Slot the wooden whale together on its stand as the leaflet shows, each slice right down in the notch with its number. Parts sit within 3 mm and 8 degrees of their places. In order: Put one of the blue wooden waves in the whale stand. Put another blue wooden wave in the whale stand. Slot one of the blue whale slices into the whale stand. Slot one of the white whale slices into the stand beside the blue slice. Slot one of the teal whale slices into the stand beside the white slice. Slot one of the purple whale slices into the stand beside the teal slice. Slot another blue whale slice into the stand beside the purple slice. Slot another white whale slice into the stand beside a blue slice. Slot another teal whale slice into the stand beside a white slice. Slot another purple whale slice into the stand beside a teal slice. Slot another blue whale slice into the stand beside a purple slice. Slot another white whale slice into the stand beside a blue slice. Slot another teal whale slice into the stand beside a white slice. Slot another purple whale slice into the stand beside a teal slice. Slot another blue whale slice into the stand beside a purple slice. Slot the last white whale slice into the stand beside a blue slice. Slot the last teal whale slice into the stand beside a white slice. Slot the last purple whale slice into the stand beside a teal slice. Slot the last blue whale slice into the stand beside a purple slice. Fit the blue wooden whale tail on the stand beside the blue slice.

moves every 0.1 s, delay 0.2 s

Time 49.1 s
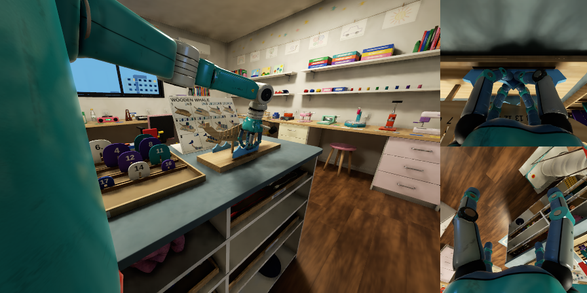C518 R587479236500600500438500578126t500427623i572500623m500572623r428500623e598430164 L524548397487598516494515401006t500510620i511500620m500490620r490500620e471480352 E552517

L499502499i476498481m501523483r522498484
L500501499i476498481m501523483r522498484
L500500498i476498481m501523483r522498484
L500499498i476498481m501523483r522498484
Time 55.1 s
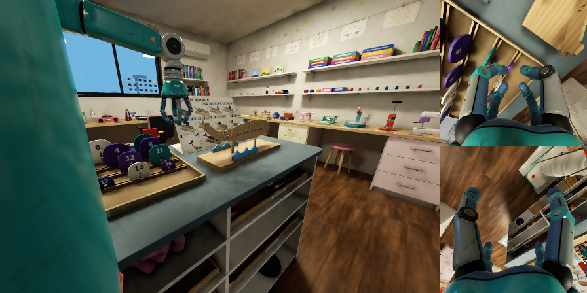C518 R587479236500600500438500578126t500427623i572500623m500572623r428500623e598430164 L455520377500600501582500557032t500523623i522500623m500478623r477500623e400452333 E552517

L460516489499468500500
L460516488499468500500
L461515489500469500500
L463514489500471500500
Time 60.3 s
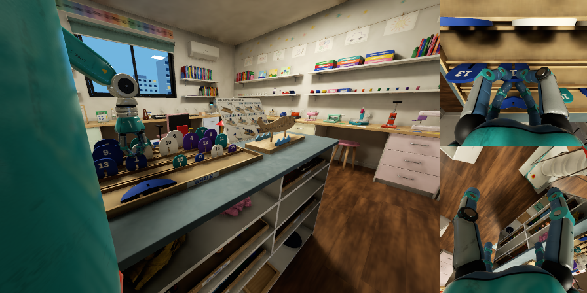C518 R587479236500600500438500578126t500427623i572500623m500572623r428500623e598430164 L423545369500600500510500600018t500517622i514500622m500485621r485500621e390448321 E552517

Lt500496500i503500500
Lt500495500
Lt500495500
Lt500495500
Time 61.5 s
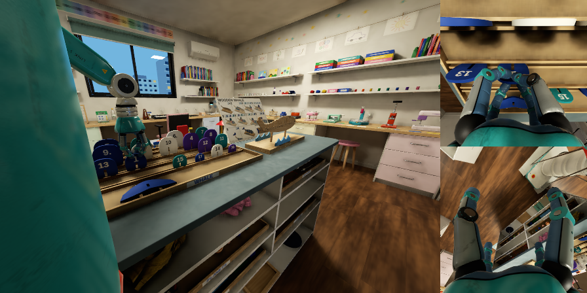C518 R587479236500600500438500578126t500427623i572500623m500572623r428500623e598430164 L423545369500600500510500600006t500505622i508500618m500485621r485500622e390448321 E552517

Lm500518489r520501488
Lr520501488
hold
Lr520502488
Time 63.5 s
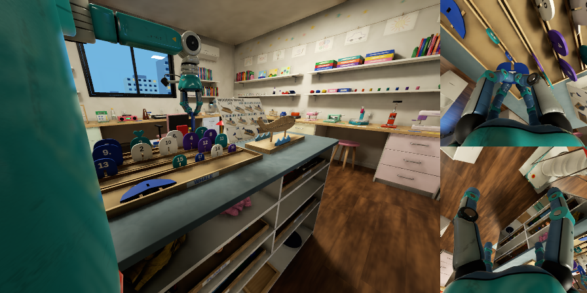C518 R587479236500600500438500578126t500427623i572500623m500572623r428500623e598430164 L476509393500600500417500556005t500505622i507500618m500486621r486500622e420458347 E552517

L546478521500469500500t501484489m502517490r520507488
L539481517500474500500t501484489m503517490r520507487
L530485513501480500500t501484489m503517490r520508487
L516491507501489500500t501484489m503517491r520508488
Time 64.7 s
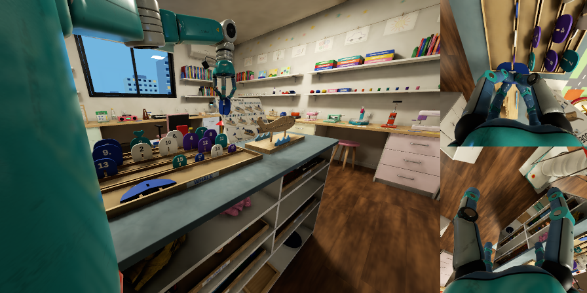C518 R587479236500600500438500578126t500427623i572500623m500572623r428500623e599430164 L500498405500600500400500504005t500505622i507500618m500486621r486500622e451458353 E552517

L501500501t501484489m503516491r519510488 B521500500
Lt501484489m503516491r519510488 B528500500
Lt501484489m503516491r519511488 B535500500
Lt501484488m503516491r519511488 B541500500
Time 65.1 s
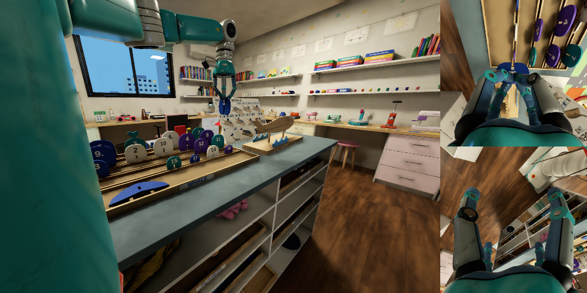C518 R587479236500600500438500578126t500427623i572500623m500572623r428500623e599430164 L500498405500600500400500504005t500505622i507500618m500486621r486500622e451458353 E552517

Lt501484488m503515491r519511488 B547500500
Lt501484488m503515491r519511488 B553500499
Lt501484489m503515491r518511488 B559500499
Lt501484489m503515491r518511488 B562500499
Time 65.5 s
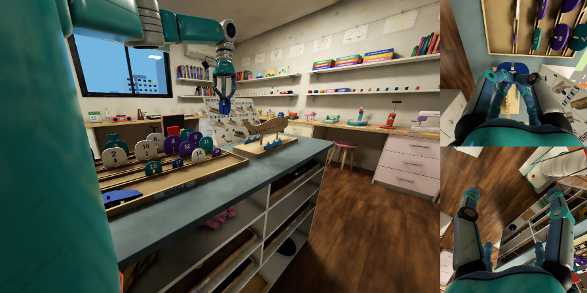C518 R587479236500600500438500578126t500427623i572500623m500572623r428500623e599430164 L500498405500600500400500504005t500505622i507500618m500486621r486500621e451458353 E552517

Lt501484489m503515492r518511489 B566500499
Lt501484489m503515492r518511489 B568500499
Lt501484489m503515491r518511489 B571500499
Lt501484489m504515491r518511489 B573500499
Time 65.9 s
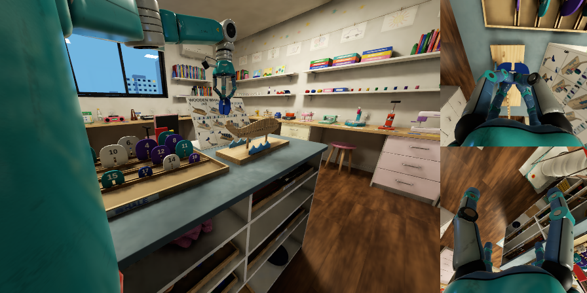C518 R587479236500600500438500578126t500427623i572500623m500572623r428500623e599430164 L500498405500600500400500504005t500505622i507500618m500486621r485500621e451458353 E552517

Lt501484489m504515491r518511489 B573500498
Lt501484488m504515491r518511489 B572500499
Lt501484489m504515492r518511490 B571499499
Lt501484489m504515492r518511490 B569499500
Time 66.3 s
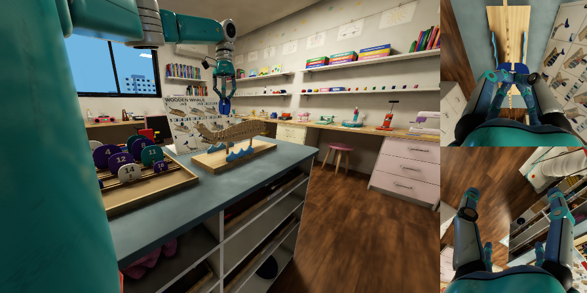C518 R587479236500600500438500578126t500427623i572500623m500572623r428500623e598430164 L500499405499600500400499505005t500505622i507500618m500486621r485500621e450458353 E552517

Lt501484489m504515492r518511490 B567500501
Lt501484489m504515492r518511490 B564500502
Lt501484489m504515492r518511490 B560500502
Lt501484489m504515492r518511490 B554500502
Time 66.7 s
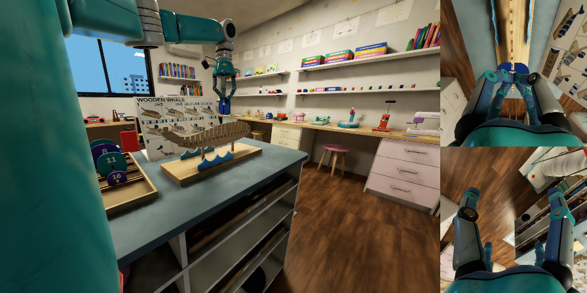C518 R587479236500600500438500578126t500427623i572500623m500572623r428500623e598430164 L500499405500600500400500504005t500505622i507500618m500486621r485500621e451458353 E552517

Lt501484489m504515492r518511490 B550500502
Lt501484489m504515492r518511490 B544500501
Lt501484489m504515492r518511490 B537500501
Lt501484489m504515492r517511490 B530500501
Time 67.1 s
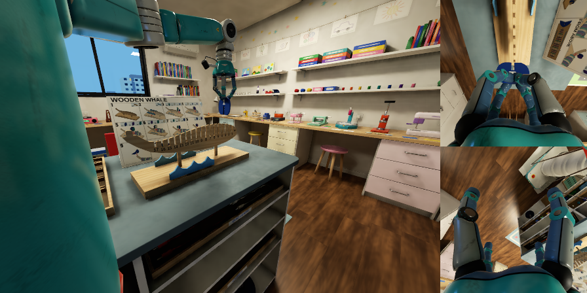C518 R587479236500600500438500578126t500427623i572500623m500572623r428500623e598430164 L500499405499600500400499504005t500505622i507500618m500486621r485500621e451458353 E552517

Lt501484489m504515492r517511490 B524500501
Lt501484489m504515492r517511490 B516500501
Lt501484489m504515492r517511490 B509500500
Lt501484489m504515492r517511490
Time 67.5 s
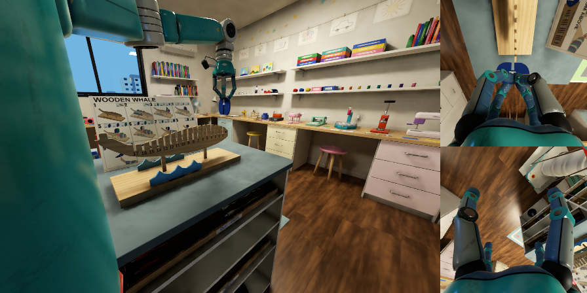C518 R587479236500600500438500578126t500427623i572500623m500572623r428500623e598430164 L500499405499600500400499504005t500505622i507500618m500486621r485500621e450458353 E552517

Lt501484489m504515492r517511490
Lt502484489m504515492r517511490
Lt502484489m504515492r517511490
Lt502484489m504515492r517511490
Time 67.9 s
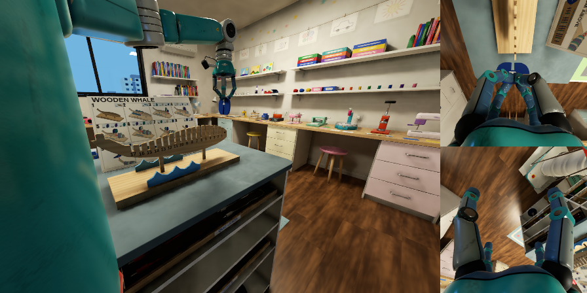C518 R587479236500600500438500578126t500427623i572500623m500572623r428500623e599430164 L500498405500600500400500504005t500505622i507500618m500486621r485500621e451458353 E552517

Lt502484489m505515492r517511490
Lt502484489m505515492r517511490
Lt502484489m505515492r517511491
Lt502484489m505515492r517511491
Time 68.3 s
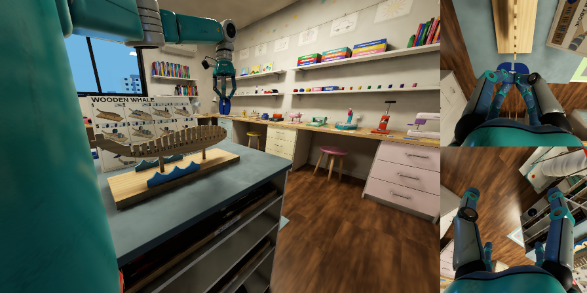C518 R587479236500600500438500578126t500427623i572500623m500572623r428500623e599430164 L500498405500600500400500504005t500505622i507500618m500486621r485500621e451458353 E552517

Lt502484489m505515492r517511491
Lt502484489m505515492r517511490 B500500500
Lt502484489m505515492r517511490
Lt502484488m505515492r517511490
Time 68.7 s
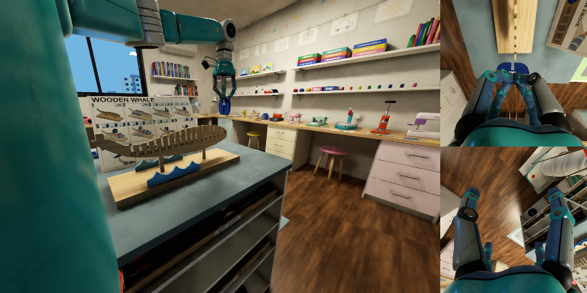C518 R587479236500600500438500578126t500427623i572500623m500572623r428500623e598430164 L500499405500600500400500504005t500505622i507500618m500486621r485500621e451458353 E552517

Lt502484489m505515492r516511491
Lt502484489m505515492r516511491
Lt502484489m505515492r516511491
Lt502484489m505515492r516511491
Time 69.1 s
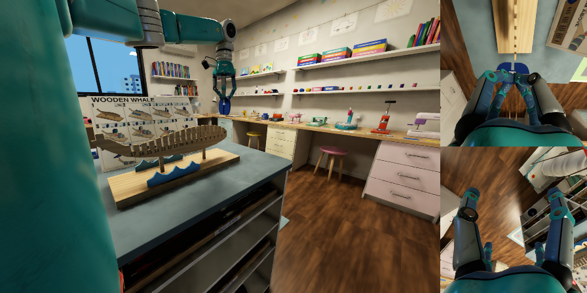C518 R587479236500600500438500578126t500427623i572500623m500572623r428500623e598430164 L500499405500600500400500504005t500505622i507500618m500486621r485500621e451458353 E552517

L498503499t502484489m505515492r516511491
L495510499500498499500t502483489m505515492r516511491
L492516498501497499500t502483489m505515492r516511491
L491519498501497498500t502483488m505514492r516511490
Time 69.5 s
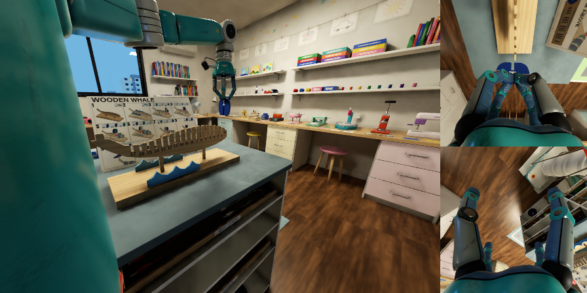C518 R587479236500600500438500578126t500427623i572500623m500572623r428500623e598430164 L499501405500600500400500503005t500505622i507500618m500486621r485500621e449459353 E552517

L493521498t502483488m505515492r516511491
L496524499500499499500t502483488m505515492r516511491
L499524499t502483488m505514492r516511491
L499521499t502483488m505514492r516511491
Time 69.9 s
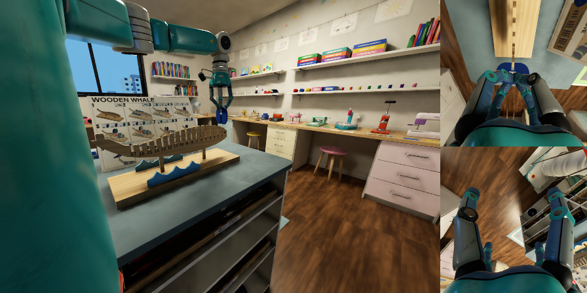C518 R587479236500600500438500578126t500427623i572500623m500572623r428500623e598430164 L496511404502600501400502501005t500505622i507500618m500486621r485500621e443463354 E552517

L499513499t502483488m505514492r516511491
L499504500t502483488m505514492r516511491
Lt502483488m505514492r516511491
Lt502483488m505514492r515511491
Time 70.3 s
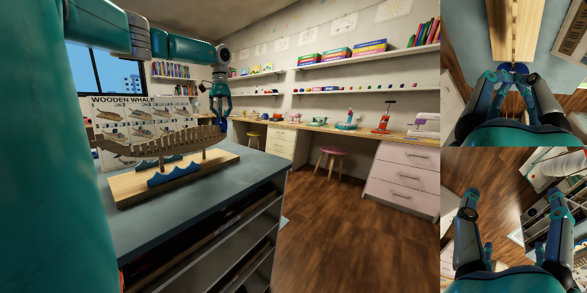C518 R587479236500600500438500578126t500427623i572500623m500572623r428500623e598430164 L496517404502600501400502500005t500505622i507500618m500486621r485500621e442465354 E552517

L499499499t502483488m506514492r515511491
Lt502483488m506514492r515511491
Lt502483488m506514492r515511491
Lt502483488m506514492r515511491
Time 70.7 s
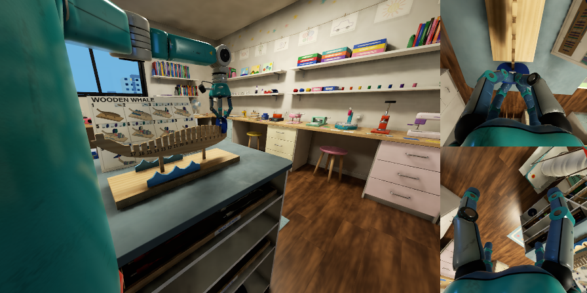C518 R587479236500600500438500578126t500427623i572500623m500572623r428500623e598430164 L496517404502600501400502500005t500505622i507500618m500486621r485500621e442465354 E552517

L500500499t502483488m506514493r515511492
L500502499t502483488m506514493r515511492
L499505500t502483488m506514493r515511492
L499507500t502483488m506514492r515511492
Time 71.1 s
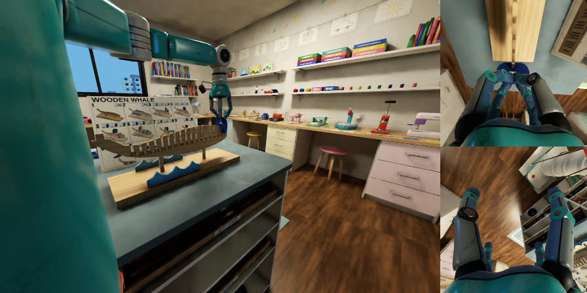C518 R587479236500600500438500578126t500427623i572500623m500572623r428500623e598430164 L496518404502600501400502500005t500505622i507500618m500486621r485500621e442465354 E552517

L499509499t502483488m506514492r515511492
L499510499t502483488m506514492r515511492
L499509499t502483488m506514492r515511492
L499505499t502483488m506514492r515511492
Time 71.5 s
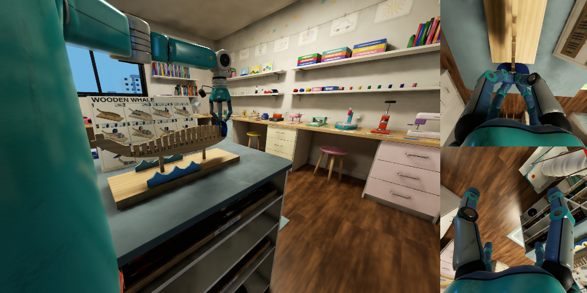C518 R587479236500600500438500578126t500427623i572500623m500572623r428500623e598430164 L496522404502600501400502500005t500505622i507500618m500486621r485500621e442467354 E552517

Lt502483487m506514492r515511492
Lt502483487m506514492r515511492
Lt502483488m506514492r515511492
L499499500t502483488m506514492r515511492
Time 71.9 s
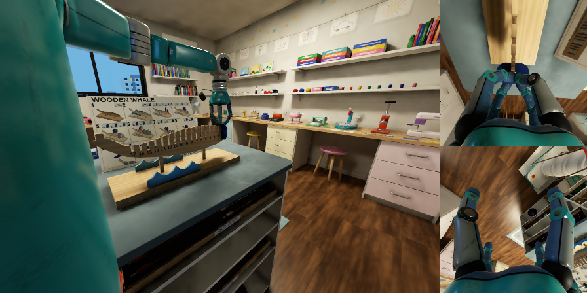C518 R587479236500600500438500578126t500427623i572500623m500572623r428500623e598430164 L496524404502600501400502500005t500505622i507500618m500486621r485500621e442468354 E552517

Lt502483488m506514492r514511492
Lt502483488m506514492r514511492
Lt501491495i493500496m503507497r508503497
Lt500501500i499500500m500501500r501500500
Lt500502500i501500500m500499500r499500500
Lt500502500i503500500m500497500r498500500
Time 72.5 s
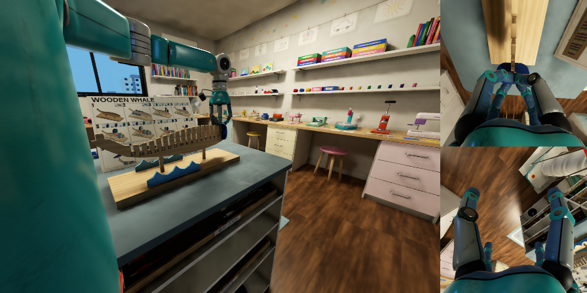C518 R587479236500600500438500578126t500427623i572500623m500572623r428500623e598430164 L496524404502600501400502500007t500506622i508500619m500485622r484500622e442468354 E552517

Lt500503500i504500500m500496500r497500500
Lt500509500i507500501m500494500r494500500
Lt500512500i507500503m500494501r493500501
Lt500509500i505500503m500497501r496500501
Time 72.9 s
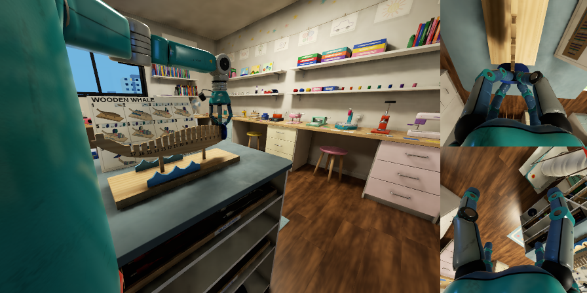C518 R587479236500600500438500578126t500427623i572500623m500572623r428500623e598430164 L496524404502600501400502500016t500511623i512500619m500481622r481500622e442468354 E552517

Lt500504501i504500503m500501501r500500501
Lm500503501r503500501
Li502500501r504500500
hold
hold
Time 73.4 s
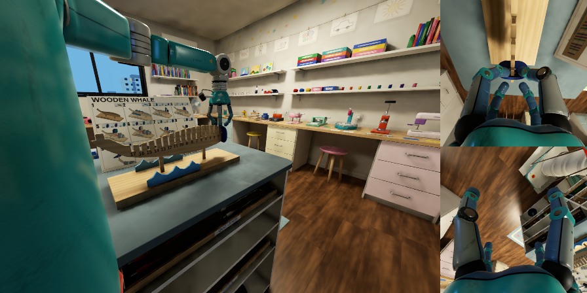C518 R587479236500600500438500578126t500427623i572500623m500572623r428500623e598430164 L496524404502600501400502500026t500519623i518500623m500480623r478500624e442468354 E552517

L500498499
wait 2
L498493499
L496484499
L487480496500504500500
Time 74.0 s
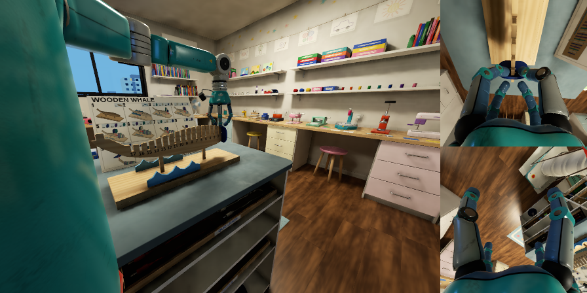C518 R587479236500600500438500578126t500427623i572500623m500572623r428500623e598430164 L496523404502600501400502500025t500519623i519500623m500481623r480500623e442467354 E552517

L472483492500512501500
L456488488500520501500
L446495486500527500500
L442500485500530500500
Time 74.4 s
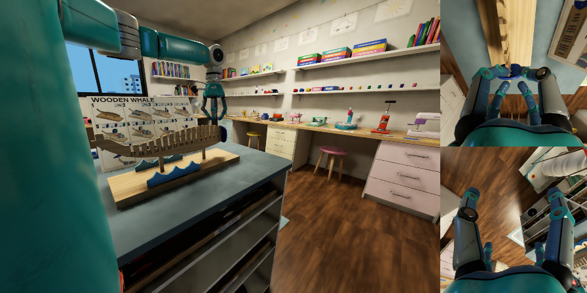C518 R587479236500600500438500578126t500427623i572500623m500572623r428500623e598430164 L485517401501600501401501517025t500519623i519500623m500481623r480500623e431463352 E552517

L441502484500531501500
L442503484500531501500
L442504485500532501500
L441505485500532501500
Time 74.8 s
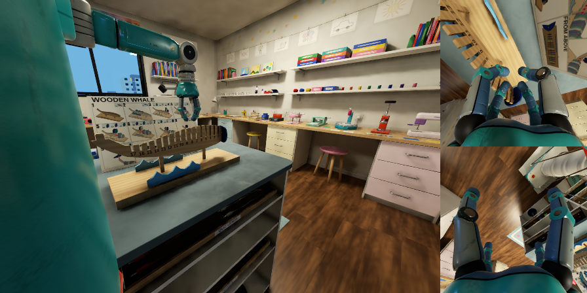C518 R587479236500600500438500578126t500427623i572500623m500572623r428500623e598430164 L461518394501600501419500558025t500519623i519500623m500481623r480500623e410457342 E552517

L442505484500531500500
L442504484500531500500e472485468
L442504485500532501500e475488468
L443504485500532501500e479490470
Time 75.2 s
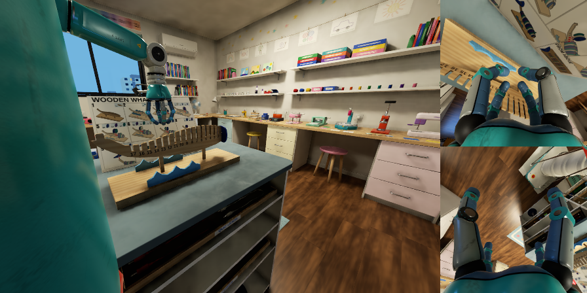C518 R587479236500600500438500578126t500427623i572500623m500572623r428500623e598430164 L435520387500600501454500589025t500519623i519500623m500481623r480500623e396450328 E552517

L444504485500531501500e483491472
L450503487500527500500e486494476
L458503489500522501500e489497482
L472502493500516501500
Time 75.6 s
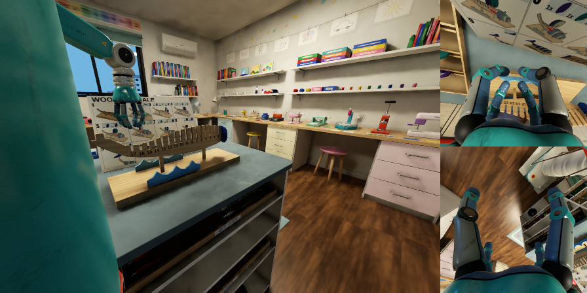C518 R587479236500600500438500578126t500427623i572500623m500572623r428500623e599430164 L412522381500600500496500600025t500519623i519500623m500481623r480500623e388446316 E552517

L488500497
hold
L500499500500500500500
hold
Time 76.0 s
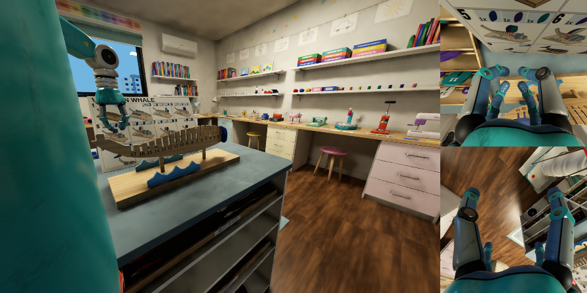C518 R587479236500600500438500578126t500427623i572500623m500572623r428500623e598430164 L405523379500600500510500599025t500519623i519500623m500481623r481500623e386446313 E552517

hold
B498500500
B493500500
B485500500
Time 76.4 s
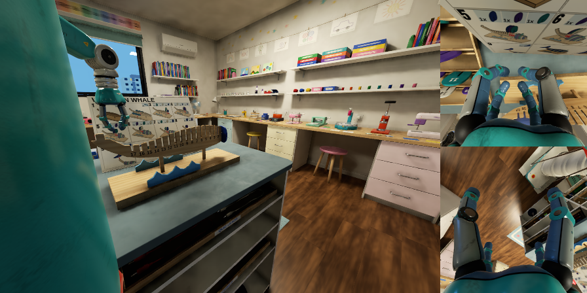C518 R587479236500600500438500578126t500427623i572500623m500572623r428500623e598430164 L405523379500600500510500599025t500519623i519500623m500481623r481500623e386446313 E552517

B477500501
B470500501
B462500502
B455500502
